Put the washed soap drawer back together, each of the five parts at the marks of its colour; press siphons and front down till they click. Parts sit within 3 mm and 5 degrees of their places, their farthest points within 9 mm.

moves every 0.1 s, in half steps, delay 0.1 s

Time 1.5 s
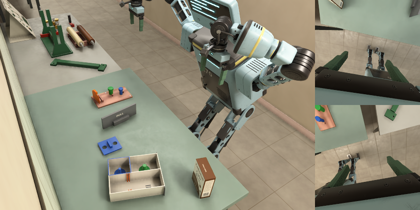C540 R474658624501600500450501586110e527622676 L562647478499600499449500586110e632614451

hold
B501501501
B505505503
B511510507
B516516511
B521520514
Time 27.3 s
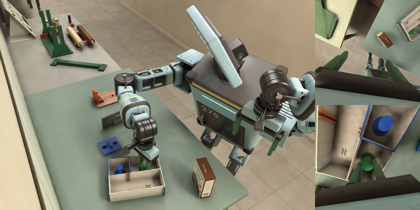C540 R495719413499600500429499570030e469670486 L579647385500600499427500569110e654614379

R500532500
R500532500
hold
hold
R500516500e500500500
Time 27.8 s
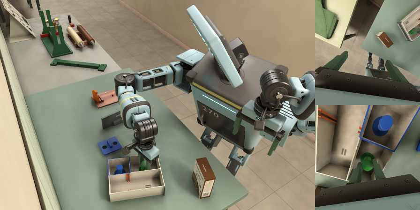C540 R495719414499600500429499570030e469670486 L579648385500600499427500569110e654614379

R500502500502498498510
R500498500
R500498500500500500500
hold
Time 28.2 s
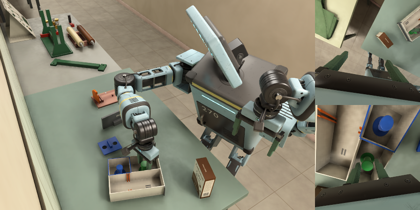C540 R495719413499600501428499570040e469669486 L579648385500600499427500569110e654614379

R500494500
R500478500
R500460500
R492452511500494500500
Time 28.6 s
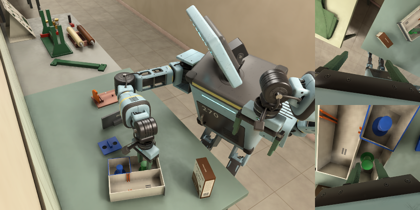C540 R495717414499600501429499570040e469668486 L579647385500600499427500569110e654614379

R484454528500486500500
R466460554500476500500
R452468576500470498497
R445474587500468498500e470490595
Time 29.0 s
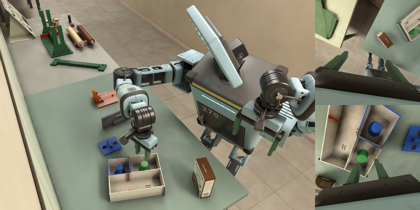C540 R492707420499600500422499563040e467664492 L579647385500600499427500569110e654614379

R442480590502468500500
R442484590502468500500
R442486592502466500500
R442488592502466500500
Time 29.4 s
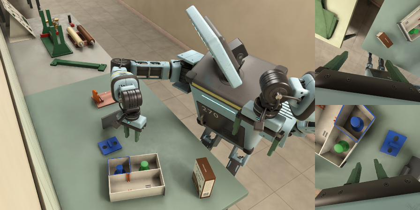C540 R478702441500600500408500539037e461664518 L579647385500600499427500569110e654614379

R442492592502466500500
R442494592500466498500e506504594
R442494592500466498500e512500595
R442494592502468500500
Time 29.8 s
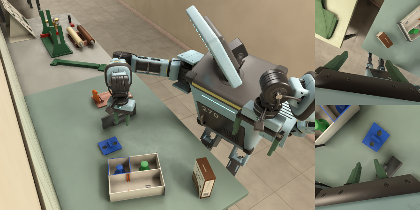C540 R467700459500600500402500518037e461665533 L579647385500600499427500569110e654614379

R441496594502466500500
R442498592500466500500
R442500592500466500500
R439500594502466502500
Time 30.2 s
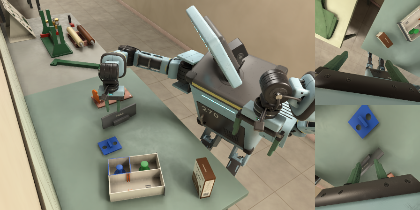C540 R453699481500600500401500490037e467667556 L579647385500600499427500569110e654614379

R442500592502466502500
R442502592502466500500
R442506590500466500500
R442508592500466500500
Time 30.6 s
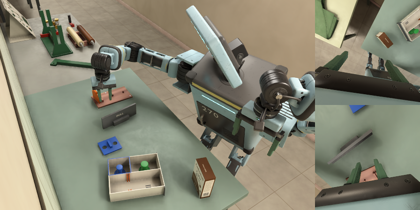C540 R441699499500600500405500468037e472668566 L579647385500600499427500569110e654614379

R442510592502466500500
R447516585502468500500
R452520576500472500500
R465522556500478500500
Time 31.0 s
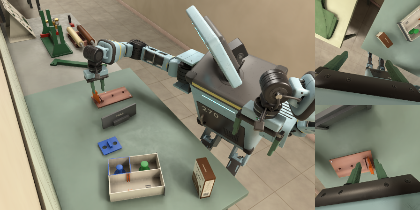C540 R428702520500600500417500444037e478669575 L579647385500600499427500569110e654614379

R479522533502484500500
R490514513
R497506504500498502500
hold
